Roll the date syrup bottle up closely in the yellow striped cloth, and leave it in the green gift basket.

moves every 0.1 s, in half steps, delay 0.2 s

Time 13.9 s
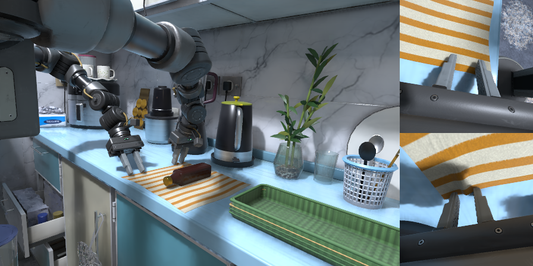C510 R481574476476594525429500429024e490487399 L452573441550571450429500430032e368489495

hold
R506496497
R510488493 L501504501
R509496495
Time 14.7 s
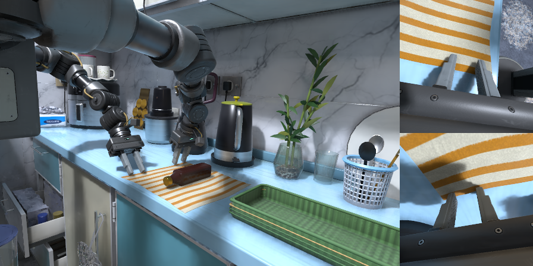C510 R483573474476594525429500429032e492486398 L452573441550571450429500429032e368489495

R496504496500500500492 L506504506499500501490
R494504494 L507504507500500503490
R496506496500500500495 L507504507501500501490
R496504496 L506504506500500500492
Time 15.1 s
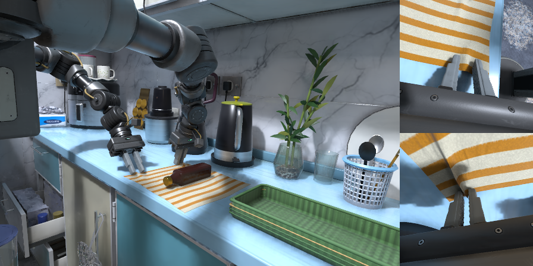C510 R482574473476594525429501429007e493486397 L452573442550570449429500430022e369489495

R494504494 L506502506500498500494
L504502504500498500494
R497504497 L504502504500500500494
hold
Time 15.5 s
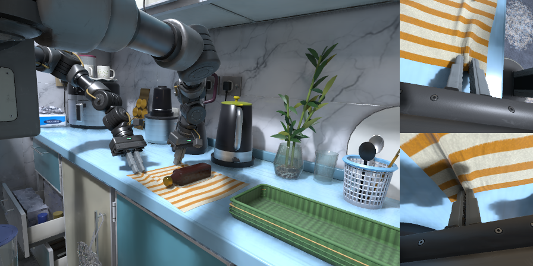C510 R481574472476594525429501430002e495485396 L454573443550571449429499430012e369489494

R497500497 L503498500e506486500
R500488497 L507486493
R504472496e513462496 L513472488
R507466493e516460493 L514466486
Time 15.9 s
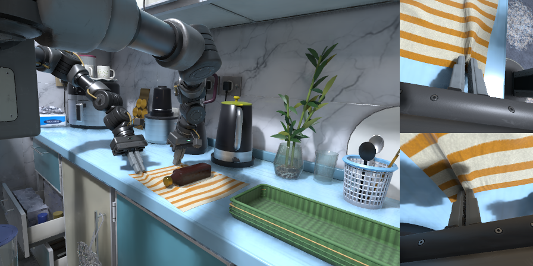C510 R480574472476594525429501429002e495485396 L454573444550570449429499430007e370488494

R507468493 L514470486
R503482497 L507482490
hold
hold
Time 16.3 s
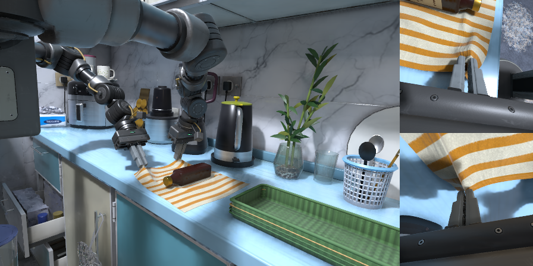C510 R482567471476594525429501430002e498479394 L457566441550571449429499429007e372484494

L501502501
hold
R500502497
hold
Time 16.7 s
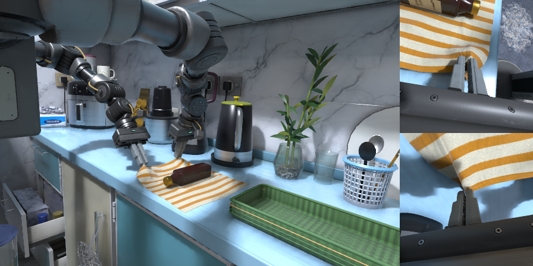C510 R482566471476594525429500429002e498478394 L457565441550571449429499429007e372483494

hold
R514476486503500503500 L514478486504500502500
R532450470507500507500 L530452468507500504500
R551438452510500510500 L548440452508500509500
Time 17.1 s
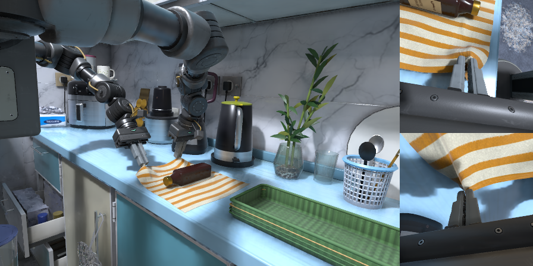C510 R482566471476594525429500429002e498478394 L457565441550571449429499430007e372483494

R558446439512500513500 L558448439510500510500
R564458434514500514500 L564462434511500512500
R565472432514500517500e582488397 L567474434511500512500e600448443
R568488432514500517500 L568490432511500512500e606458432
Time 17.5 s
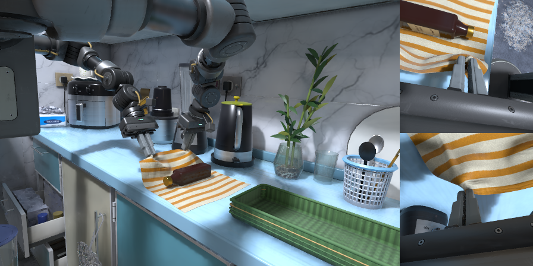C510 R490555462471591531429501430002e513472381 L466555432546575453429500429007e384474490

R568502432515500516500 L568504432512500510500
R562520435514500514500 L562520435511500509500
R552536445512498513500 L552538445508500509500
R535548464508498509500 L535550464507500507500
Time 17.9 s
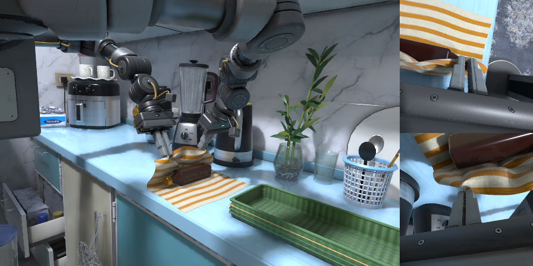C510 R504552448461583540429500430002e528473360 L480551418540583460429500429007e406467477

R520556484504500504500 L519556482
R509558492 L507556493
R506552494501502501512 L506550494500500500507
R506532494 L506532494
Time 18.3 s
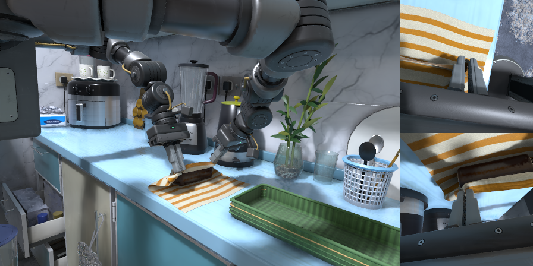C510 R512559440455577545429500429002e533481350 L488559410535586464429499430007e418472466

R506516492500500500522 L506514492500500500515
R507504493 L507504493
R507500493500500500505 L507500493500500500505
R514478486 L513478488
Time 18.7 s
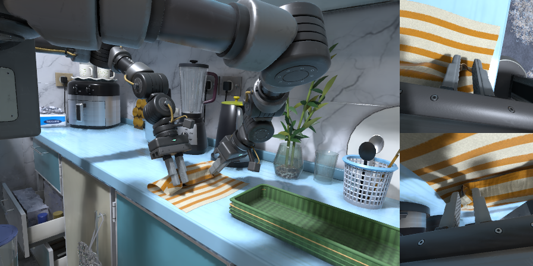C510 R514567438454576546429500430020e533486349 L489567409535587464429499430020e420477464

R520450478501498499504 L516450482
R518422475500492494500e511432473 L502424493499500496500
R506414478500484492507e503420486 L476414512494500494500
R486444488500468483500 L441436537486500486500
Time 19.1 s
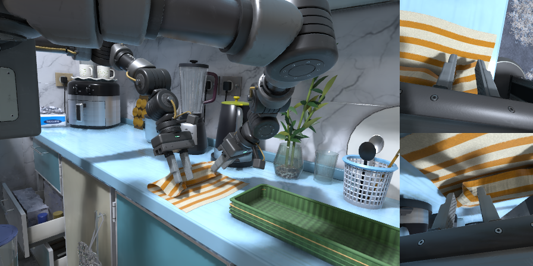C510 R517562436455576546429500429035e535483346 L492562406535586464429499430031e422474462

R472482496499454476507 L415468553478500480500e384504607
R466506502498446472500 L402492563474500475500e360532611
R470510501498446472507 L404496564474500475500
R473510492499446473500 L404496558474500475500
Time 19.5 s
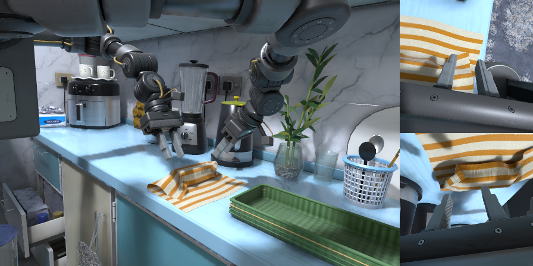C510 R517551431455580539442507419048e534470348 L485549409541582459429500430031e407469476

R475506491499446473506 L405492554474500475500
R475506494501446472500e468466550 L402494554474500475500e336550545
R475506497501448472507e469472546 L401494558474500475500e338542527
R476508498501446472500e469478543 L402494560474500475500e343538512
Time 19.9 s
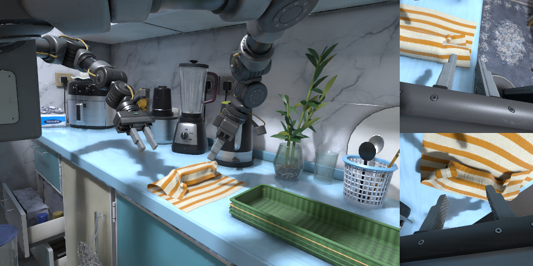C510 R510552431461590519485514402062e527462359 L462547424556562444429500429031e375480494

R477510497498446472507e466480543 L410496556477502475500e361532499
R477506497498446472500 L427496545481502480500e391520493
R479504498501448472507 L447496531486500486500e425510491
R477508499501448472500e464474534 L471500516492500494500
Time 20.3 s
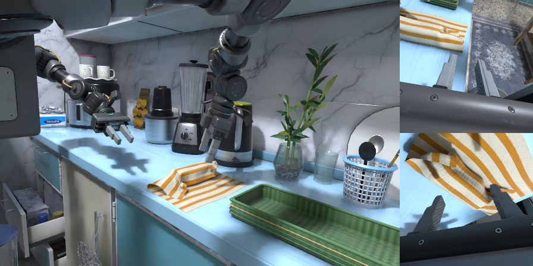C510 R505553431473596508521514403075e521458369 L445546435564543436430499429031e343488497

R476514501501448475500e471496533 L491502505496500498500
R479538504500462480500e478518532 L503502500
R481562507499474487497
R487568507499488493500
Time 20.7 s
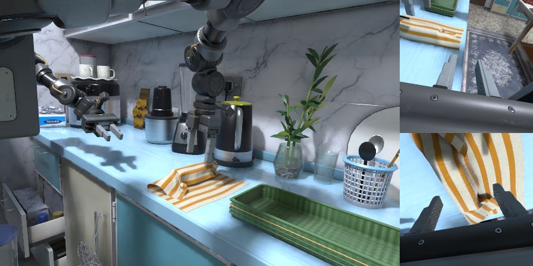C510 R500554431494600501561504421083e514454377 L435545441567531433429500429031e333490496

R491556508
R494534506
R499514501
hold
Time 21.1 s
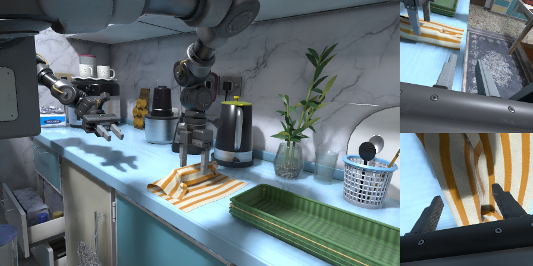C510 R497566432500600500571500429080e510463383 L435545441567531433429499429031e333490496

hold
hold
hold
hold
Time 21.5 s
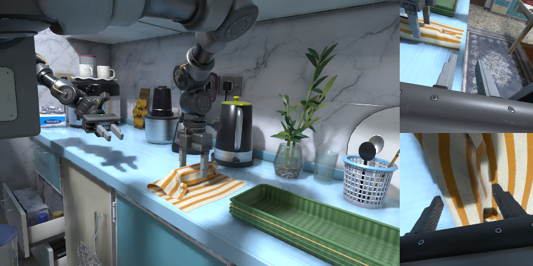C510 R496568432500600500570500429080e510464383 L435545441567531433429499429031e333490496

hold
hold
L501504499
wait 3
R499502499500500500460
R499502499500500500460
R500502500500500500460
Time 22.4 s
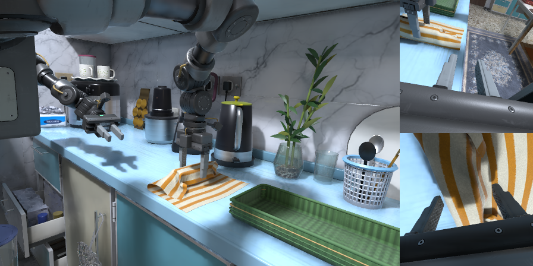C510 R496568432500600500570500429080e510464383 L435545441567531433429499429031e333491496

R500502500500500500469
hold
hold
R500500500506500506500
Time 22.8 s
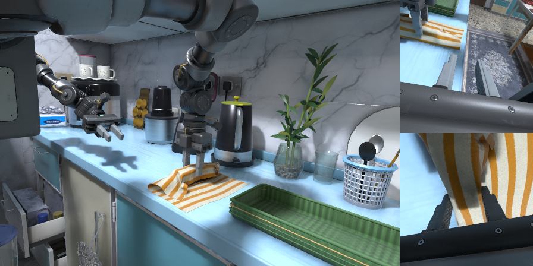C510 R496568432500600500570500429046e510464383 L435545441567531433429499429031e333491496

R496498504517500517500
R496494504530500529500
R496492504541500541500
R499492501546500548500
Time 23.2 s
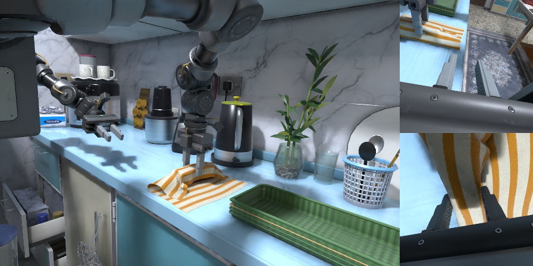C510 R496568433495600505570507429046e514464379 L435545441567531433429499429031e333491496

R499494501550500552500
R497496503550500549500e557576383
R499498501550500546500
R499500501543500539500
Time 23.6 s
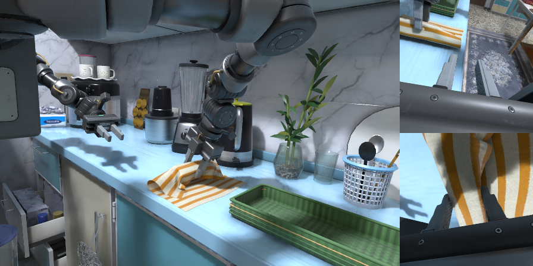C510 R495566433465587535561549438046e531475356 L435545441567531433429499429031e333491496

R500502500533500532500
R499500501521500522510
R499500501511500512506
hold
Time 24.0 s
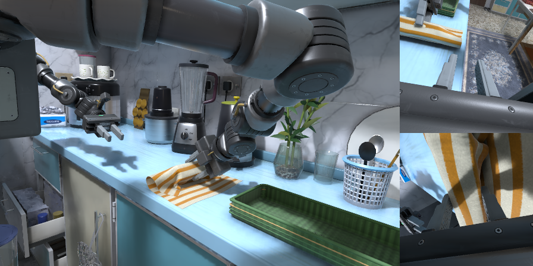C510 R496566433443560557542580458046e536491339 L435545441567531433429499429031e333490496

hold
R503500494500500500508
R512496486
R519494479500500500514
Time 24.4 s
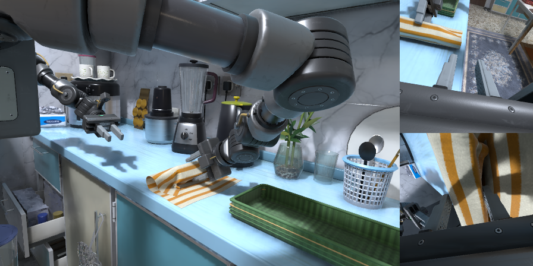C510 R495566434441554560538584462052e536494337 L435545441567531433429499429031e333490496

R525494474
R526492472490500490514
R525484474472500474500e507418513
R512484489457500458505e494388558 Le497498500
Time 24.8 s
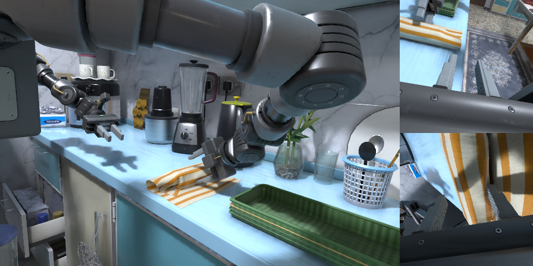C510 R499564430441554560538584462066e537493333 L435545441567531433429499429031e333490496

R490498510446500446500
R477514522442500442500 L497504503
R478526524441500441500
R487530518446500446490
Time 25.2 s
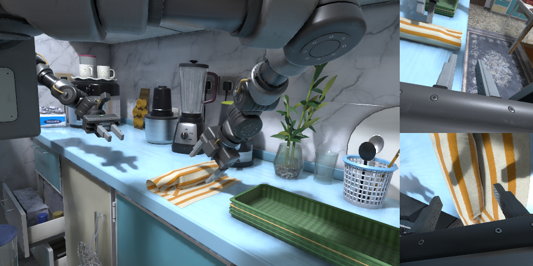C510 R501562427458580542556559443085e535475343 L435545440567531433429499429031e333491496

R491528511454500452500
R496520504468500467460
R497510500483500483460
R501504499494500494472
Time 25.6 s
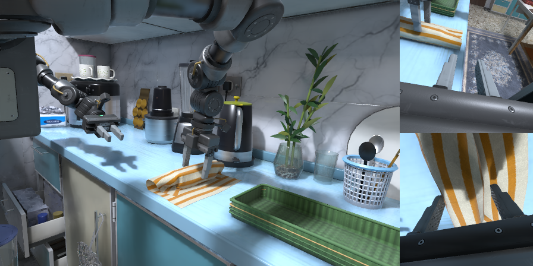C510 R498566431489599511570516430076e517465376 L435545441567531433429499429031e333491496

R503504497
hold
hold
R500504500506500506500
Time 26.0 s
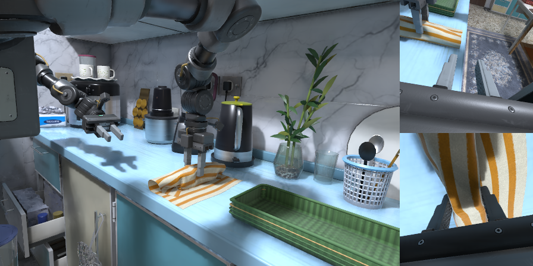C510 R497567431500600500570500429046e511464382 L435545441567531433429500429031e333491496

R499500501517500517500
R499498501530500529500
R497496500541500541500
R497496500548500548500
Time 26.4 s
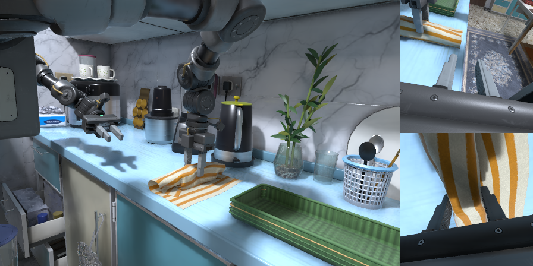C510 R497567431498600502570503429046e515465378 L435545441567531433429499429031e333491496

R497496503552500552500
R497498503551500551500
R498500504548500548500
R500500503543500542500
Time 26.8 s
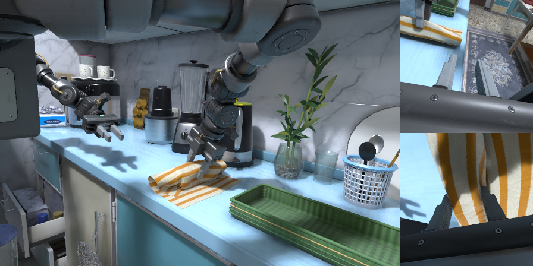C510 R497566431465587535561549438046e532475354 L435545441567531433429499429031e333491496

R500502503535500533500
R499502501522500520510
R499500501511500509506
hold
